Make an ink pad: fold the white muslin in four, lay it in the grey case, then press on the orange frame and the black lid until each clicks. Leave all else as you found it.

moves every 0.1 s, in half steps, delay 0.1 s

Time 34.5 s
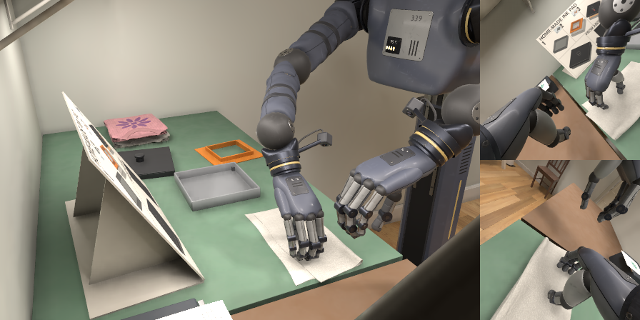C524 R530617416500600500534500406049t516515624i521579625m504579625r487579621l473581609e535553513 L548588387483599497597517518035t515478624i521428626m504428625r487427622l472426609e659540394

R473502498499508502500
R471504497502508501500t499500500
R473504498502510501500m500500501
R477502499500508500500
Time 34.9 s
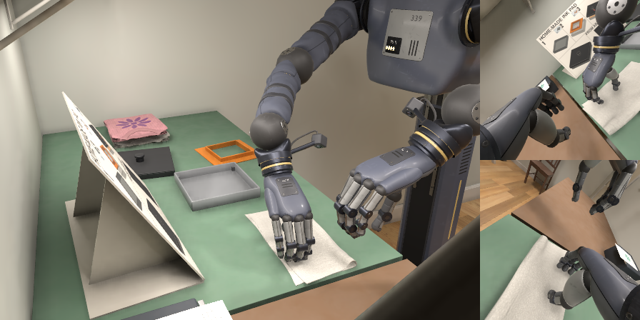C524 R525617415500600500528500404048t516515624i521579625m504579625r487579621l473581609e536552511 L548588387483599497597517518035t515478624i521428626m504428625r487427622l472426609e659540394

R481504500500506500500m500499500
hold
hold
hold
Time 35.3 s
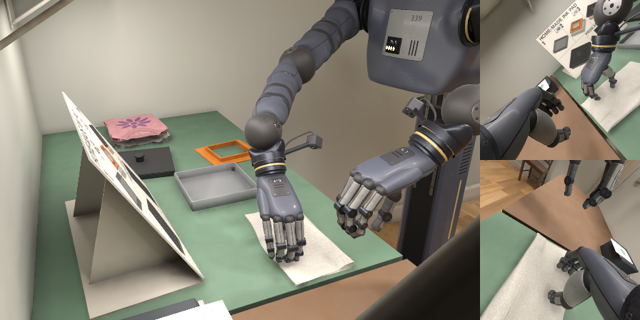C524 R522617414501600499524499403048t515515624i521579625m504578625r487579621l473581609e537552510 L548588387483599497597517518035t515478624i521428626m504428625r487427622l472426609e659540394

hold
R497490501
R497474503
R496460520500498500500
R498454541498494499500
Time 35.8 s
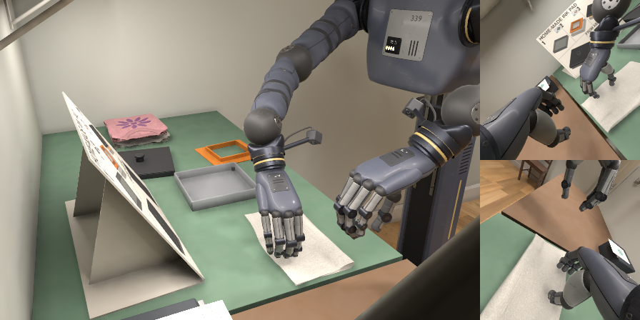C524 R522614415500600500524500403048t515515624i521579625m504578625r487579621l473581609e535551512 L547589387483599497597517518035t515478624i521428626m504428625r487427622l472426609e659540394

R493470571496492499500
R490490593496490499500e430510606
R487502603497490497500e440512611
R488504601495490496500e453512605
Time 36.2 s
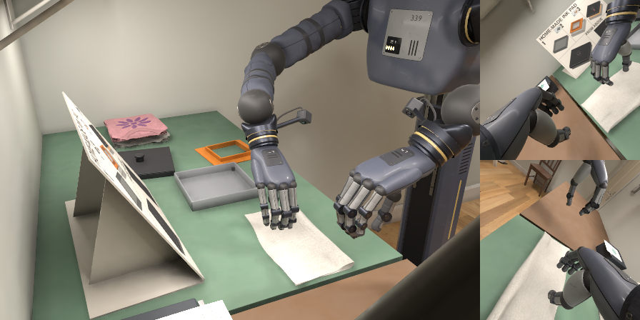C524 R520609431500600497530497405048t515515624i521579625m504578625r487579621l473581609e520551529 L547588387483599497597517518035t515478624i521428626m504428625r487427622l472426609e659539394

R489512591497490497500
R491520575499492497500
R495530542499494497500
R498536514
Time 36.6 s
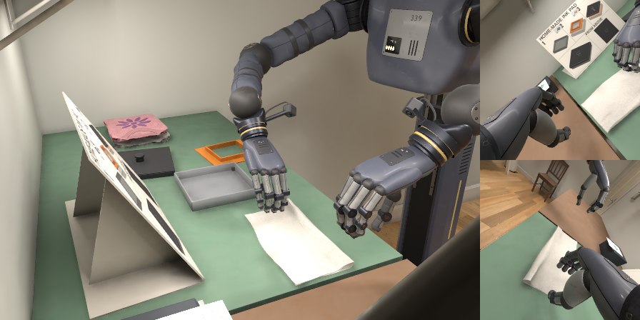C524 R517612449502600495536494407048t515515624i521579625m504578625r487579621l473581609e513554549 L547588387483599497597517518035t515478624i521428626m504428625r487427622l472426609e659539394

R500534500
R501528498
R500514500
hold
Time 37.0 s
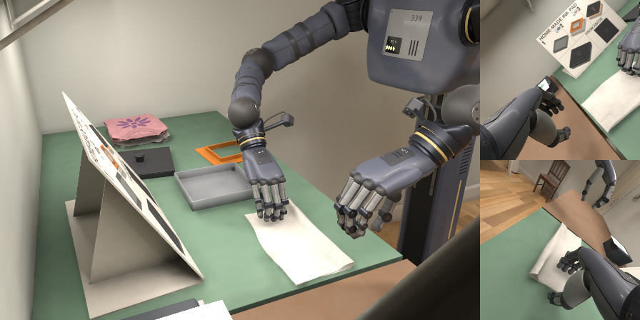C524 R517617449503600494537494407049t515515624i521579625m504578625r487579621l473581609e514558550 L548588387483599497597517518035t515478624i521428626m504428625r487427622l472426609e659539394

hold
hold
hold
R500506500t500504500i500496500m500496500r500496500l500496500
R501506498t500505500i500495500m500495500r500495500
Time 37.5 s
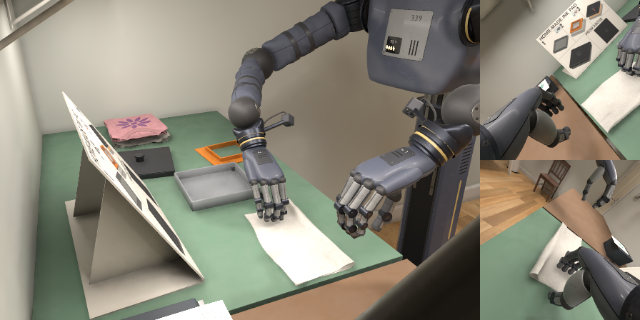C524 R517617449502600495537494407048t515515624i521579625m504578625r487579621l473581609e514558550 L548588387483599497597517518035t515478624i521428626m504428625r487427622l472426609e659539394

R501506496i500495500m500495500r500495500l500496500
R502506494i500495500m500495500r500495500l500495500
R502506492i500495500m500495500r500495500
R502506492i500495500m500495500r500495500l500495500
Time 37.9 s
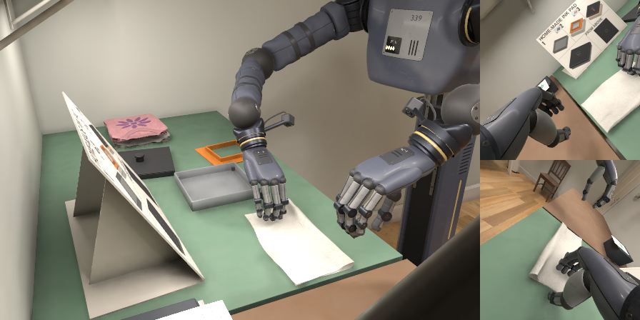C524 R518617449502600495537495407043t515514624i521572625m504572625r488573621l472575609e514558550 L548588387483599497597517518035t515478624i521428626m504428625r487427622l472426609e659539394

R502506492i500495500m500495500r500495500l500495500
R504506493t500507500i500495500m500495500r500495500l500495500
R505506491i500495500m500495500r500495500l500495500
R502506492t500508500i500495500m500495500r500495500l500495500
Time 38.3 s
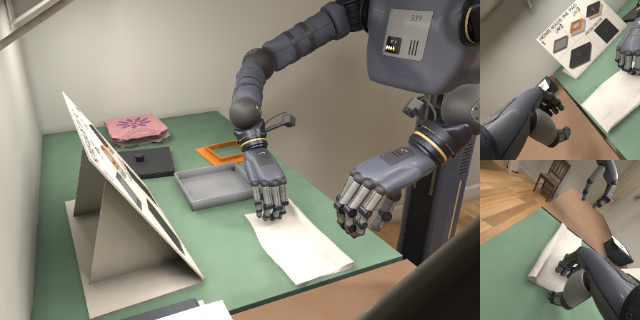C524 R518617447502600495537495407036t515514625i521566625m504565625r488566621l472569609e515558548 L548588387483599497597517518035t515478624i521428626m504428625r487427622l472426609e659539394

R502506492t500509500i500495500m500495500r500495500l500495500
R502506492t500509500i500494500m500495500r500495500l500495500
R504506493t500510500i500494500m500495500r500495500l500494500
R504506493t500511499i500494500m500495500r500495500l500494500
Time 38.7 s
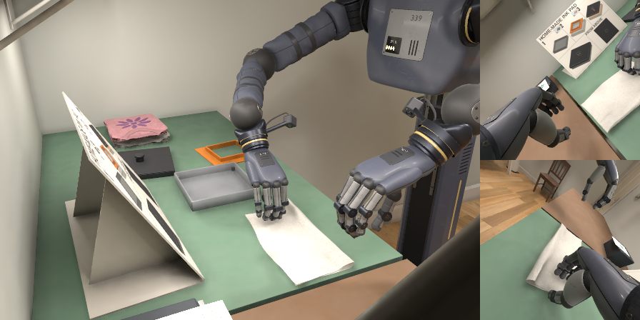C524 R518617446502600495537495407028t515516625i521559626m504559626r488560622l472562609e515558547 L548588387483599497597517518035t515478624i521428626m504428625r487427622l472426609e659539394

R503508490t501512499i500494500m500495500r500495500l500494500
R503508490t501513499i500494500m500494500r500495500l501494500
R505508491i500493499m500494500r500495500l501494500
R505508491t500513499i500494498m500494499r500495500l500494500
